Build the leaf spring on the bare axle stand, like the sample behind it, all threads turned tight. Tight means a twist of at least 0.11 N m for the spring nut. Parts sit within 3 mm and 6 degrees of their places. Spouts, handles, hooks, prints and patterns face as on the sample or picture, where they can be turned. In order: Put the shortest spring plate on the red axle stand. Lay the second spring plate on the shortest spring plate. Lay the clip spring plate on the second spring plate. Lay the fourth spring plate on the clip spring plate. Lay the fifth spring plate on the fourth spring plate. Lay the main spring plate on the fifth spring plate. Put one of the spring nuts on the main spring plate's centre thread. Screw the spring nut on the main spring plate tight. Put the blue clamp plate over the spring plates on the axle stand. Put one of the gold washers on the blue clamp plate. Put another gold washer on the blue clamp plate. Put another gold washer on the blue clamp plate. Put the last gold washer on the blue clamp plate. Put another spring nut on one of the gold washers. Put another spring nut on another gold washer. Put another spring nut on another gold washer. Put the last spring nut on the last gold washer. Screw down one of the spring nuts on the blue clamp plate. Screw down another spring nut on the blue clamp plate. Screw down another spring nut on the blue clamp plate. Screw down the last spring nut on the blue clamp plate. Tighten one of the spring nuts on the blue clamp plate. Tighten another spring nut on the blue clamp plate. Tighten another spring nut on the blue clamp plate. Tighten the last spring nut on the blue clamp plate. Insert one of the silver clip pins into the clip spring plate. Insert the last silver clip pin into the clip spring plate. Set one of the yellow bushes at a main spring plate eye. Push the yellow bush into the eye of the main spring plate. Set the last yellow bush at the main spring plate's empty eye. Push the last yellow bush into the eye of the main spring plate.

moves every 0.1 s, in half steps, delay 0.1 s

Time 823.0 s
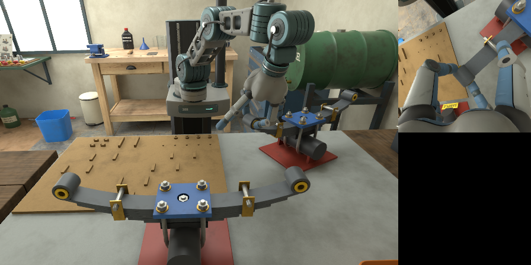C528 R537572410484593532542536416036t500467657i597500656m500522655r391500650e516513453

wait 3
R503498493t500518493m500481490
R501498497t500503499m500497498
Rt500498500m500502500
Rt500496500m500504500
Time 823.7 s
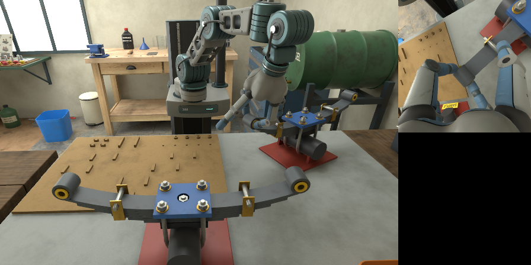C528 R537572410484594532542535416036t500467657i597500656m500522655r391500650e515512454

Rt500492500i505500498m500512501r497500498
Rt500490500i515500491m500516502r493500495
Rt500491500i519500488m500514502
Rt500499500i517500488m500509501r494500495
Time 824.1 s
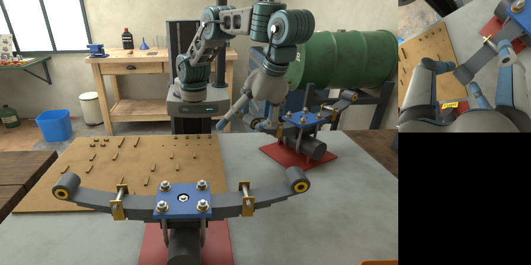C528 R538572410484594532541535416054t500458657i602500654m500532656r389500649e515512454

Rt500504500i514500490m500505501r494500495
Ri509500493r494500495
R498498501i506500495r494500494
R499486503493500497500r494500495
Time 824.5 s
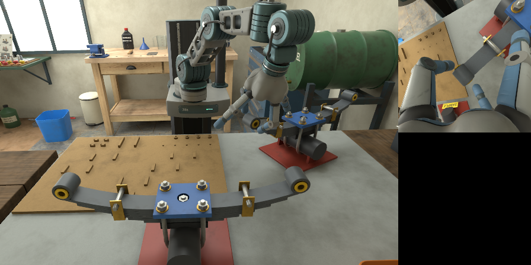C528 R538572410484594532541535416063t500458657i621500641m500540657r382500643e516512454

R499472503487500494500
R498460504482500490500i501500499
R496458505479500490500
R498462504480500491500
